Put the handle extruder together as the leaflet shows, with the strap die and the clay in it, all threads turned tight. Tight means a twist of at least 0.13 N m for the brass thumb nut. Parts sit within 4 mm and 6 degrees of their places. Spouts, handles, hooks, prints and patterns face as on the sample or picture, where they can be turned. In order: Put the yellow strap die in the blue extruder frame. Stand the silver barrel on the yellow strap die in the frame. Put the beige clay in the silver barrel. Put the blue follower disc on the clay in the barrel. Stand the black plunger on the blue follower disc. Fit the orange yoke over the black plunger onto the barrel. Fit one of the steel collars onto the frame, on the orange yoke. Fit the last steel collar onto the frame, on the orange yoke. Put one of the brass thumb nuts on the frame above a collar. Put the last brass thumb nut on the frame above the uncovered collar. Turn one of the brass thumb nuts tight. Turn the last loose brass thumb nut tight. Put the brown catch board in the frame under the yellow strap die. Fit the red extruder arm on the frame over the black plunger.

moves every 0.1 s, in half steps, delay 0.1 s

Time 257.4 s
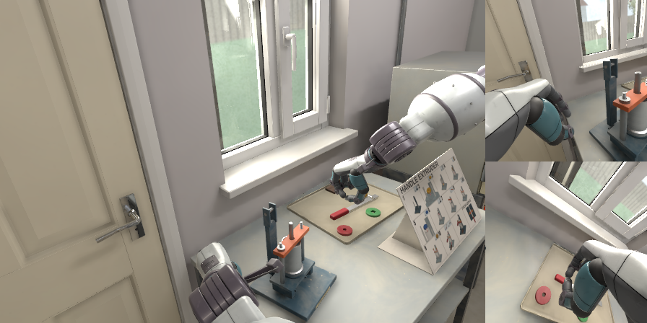C525 R563632452502600504447498585003t524542633i527574635m509556579e683537449 L480635387516588545555530422019t522462653i530422654m506422655e541595243

R428466427500480500500
R428468427500480500500
R428466427498482501500
R428466427498482501500e439522496
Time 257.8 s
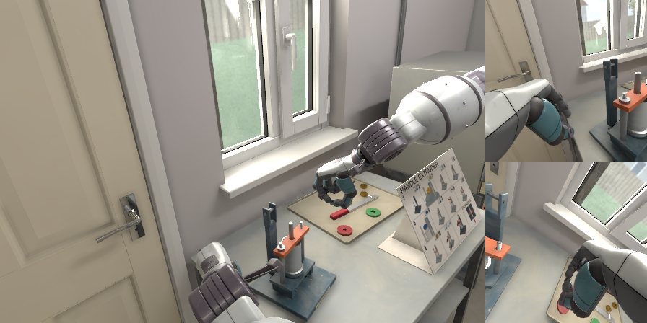C525 R549626438501600504437498577003t524542633i527574635m509556579e672543448 L480635387516588545555530422019t522462653i530422654m506422655e541595243

R428466427500482500500
R427466428500482500500
R433470433497482500500
R441474440498484501500
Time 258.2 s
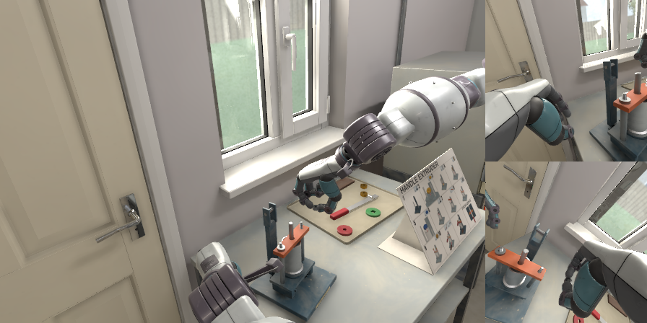C525 R533618422501600504427498568003t524542633i527574635m509556579e658548447 L480635387516588545555530422019t522462653i530422654m506422655e541595243

R459486456500490500500e454510493
R479504476500494500500
R491510492
R499510498
